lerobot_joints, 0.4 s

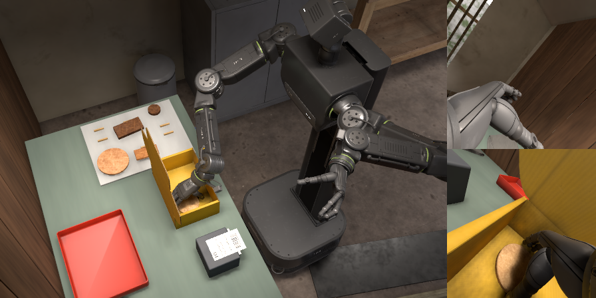R joints 71 8 -101 74 34 -65 90, 587 30 13, 3 3 -100, 100 -6 2, 81, tips 13 -19 99, 18 92 103, 3 97 103, -10 92 100, -24 91 84. L joints 53 115 -21 138 -137 70 -17, 427 427 549, 99 -5 -11, -6 -100 -5, 81, tips 13 10 103, 18 -89 104, 3 -90 105, -11 -90 102, -24 -88 86. Torso joints 780. Base. Camera 901 820 1547, -29 -50 -82, -89 46 3
{"right_j1.pos": 70.8, "right_j2.pos": 8.4, "right_j3.pos": -100.7, "right_j4.pos": 74.4, "right_j5.pos": 33.6, "right_j6.pos": -64.8, "right_j7.pos": 89.6, "right_grip.pos": 100, "right_thumb_x.pos": 12.8, "right_thumb_y.pos": -19.0, "right_thumb_z.pos": 98.8, "right_index_x.pos": 17.5, "right_index_y.pos": 92.4, "right_index_z.pos": 102.6, "right_middle_x.pos": 3.1, "right_middle_y.pos": 97.0, "right_middle_z.pos": 102.9, "right_ring_x.pos": -10.4, "right_ring_y.pos": 91.7, "right_ring_z.pos": 100.3, "right_little_x.pos": -24.0, "right_little_y.pos": 91.0, "right_little_z.pos": 83.7, "left_j1.pos": 52.6, "left_j2.pos": 115.4, "left_j3.pos": -21.3, "left_j4.pos": 138.1, "left_j5.pos": -137.2, "left_j6.pos": 69.9, "left_j7.pos": -17.2, "left_grip.pos": 100, "left_thumb_x.pos": 12.7, "left_thumb_y.pos": 10.3, "left_thumb_z.pos": 103.3, "left_index_x.pos": 17.7, "left_index_y.pos": -89.0, "left_index_z.pos": 104.3, "left_middle_x.pos": 3.3, "left_middle_y.pos": -89.5, "left_middle_z.pos": 105.2, "left_ring_x.pos": -10.6, "left_ring_y.pos": -90.1, "left_ring_z.pos": 102.1, "left_little_x.pos": -23.6, "left_little_y.pos": -87.9, "left_little_z.pos": 85.7, "t1.pos": 780.2, "forward.pos": 0.0, "left.pos": 0.0, "turn_left.pos": 0.0}

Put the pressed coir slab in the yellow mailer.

{"right_j1.pos": 71.6, "right_j2.pos": 9.1, "right_j3.pos": -99.9, "right_j4.pos": 75.6, "right_j5.pos": 35.2, "right_j6.pos": -65.4, "right_j7.pos": 88.5, "right_grip.pos": 100, "right_thumb_x.pos": 14.8, "right_thumb_y.pos": -15.2, "right_thumb_z.pos": 100.5, "right_index_x.pos": 17.5, "right_index_y.pos": 93.3, "right_index_z.pos": 102.2, "right_middle_x.pos": 3.1, "right_middle_y.pos": 94.0, "right_middle_z.pos": 102.9, "right_ring_x.pos": -10.4, "right_ring_y.pos": 95.0, "right_ring_z.pos": 99.6, "right_little_x.pos": -24.3, "right_little_y.pos": 93.0, "right_little_z.pos": 82.4, "left_j1.pos": 52.4, "left_j2.pos": 115.3, "left_j3.pos": -21.1, "left_j4.pos": 138.1, "left_j5.pos": -137.2, "left_j6.pos": 70.0, "left_j7.pos": -17.1, "left_grip.pos": 100, "left_thumb_x.pos": 12.7, "left_thumb_y.pos": 10.3, "left_thumb_z.pos": 103.3, "left_index_x.pos": 17.7, "left_index_y.pos": -89.0, "left_index_z.pos": 104.3, "left_middle_x.pos": 3.3, "left_middle_y.pos": -89.5, "left_middle_z.pos": 105.3, "left_ring_x.pos": -10.6, "left_ring_y.pos": -90.1, "left_ring_z.pos": 102.1, "left_little_x.pos": -23.6, "left_little_y.pos": -87.9, "left_little_z.pos": 85.7, "t1.pos": 780.4, "forward.pos": -0.1, "left.pos": -0.1, "turn_left.pos": 0.0}
